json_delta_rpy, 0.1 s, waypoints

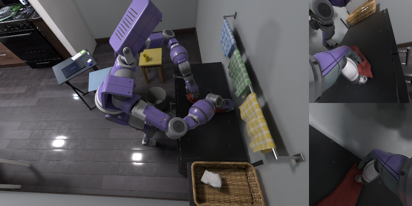R 655 -91 823, 2 13 -99, 99 12 3, 26, tips 15 28 124, 21 66 125, 4 72 125, -12 64 121. L 450 24 822, 0 0 -100, -52 85 0, 44, tips 15 -17 124, 22 -76 125, 4 -76 125, -12 -77 122. Base. Camera 338 -596 1750, -14 52 -84, 99 3 -15

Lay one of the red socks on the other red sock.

{"right": {"position": {"x": 0.0, "y": 0.0, "z": 17.0}, "rotation": {"roll": 0.1, "pitch": 0.1, "yaw": 0.0}, "thumb": {"thumb_x": -0.3, "thumb_y": 0.7, "thumb_z": -0.5}, "index": {"index_x": 0.0, "index_y": -0.6, "index_z": -0.6}, "middle": {"middle_x": 0.0, "middle_y": 0.2, "middle_z": 0.1}, "ring": {"ring_x": 0.0, "ring_y": 0.8, "ring_z": 0.0}}, "left": {"position": {"x": 0.0, "y": 0.0, "z": 17.0}, "grip": 0.47, "thumb": {"thumb_x": -0.2, "thumb_y": 0.6, "thumb_z": 0.0}, "index": {"index_x": -0.1, "index_y": -1.0, "index_z": 0.0}, "middle": {"middle_x": 0.5, "middle_y": -0.3, "middle_z": 0.0}, "ring": {"ring_x": -0.2, "ring_y": -0.5, "ring_z": 0.1}}, "base": {"forward": -0.2, "left": 0.6, "turn_left": 0.0}}
